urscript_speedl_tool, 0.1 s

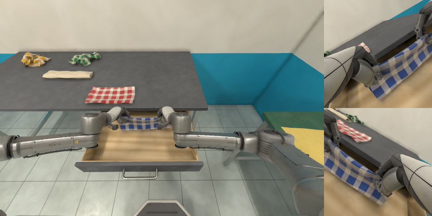R -5 606 447, -24 96 17, -20 -22 96, 1, tips 18 47 131, 25 63 135, 7 64 135, -11 62 131. L -204 607 445, 24 96 17, -19 22 -96, 0, tips 18 -47 131, 24 -63 135, 7 -63 135, -11 -59 130. Base. Head 0 48. Camera 1387, 0 75 67, 100 0 0

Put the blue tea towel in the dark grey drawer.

speedl(in_tool([0.001, -0.088, 0.053, 0.11, 0.00, 0.03]), a=5) # right
rq_move(255) # right
set_thumb([0.000, 0.000, 0.000]) # right
set_index([0.000, 0.000, 0.000]) # right
set_middle([0.000, 0.000, 0.000]) # right
set_ring([0.000, 0.000, 0.000]) # right
speedl(in_tool([-0.003, 0.091, 0.052, -0.20, 0.01, -0.05]), a=5) # left
rq_move(255) # left
set_thumb([0.000, 0.000, 0.000]) # left
set_index([0.000, 0.000, 0.000]) # left
set_middle([0.000, 0.000, 0.000]) # left
set_ring([0.000, 0.000, 0.000]) # left
set_base([0.000, 0.000, 0.00])
set_head([0.00, 0.00])
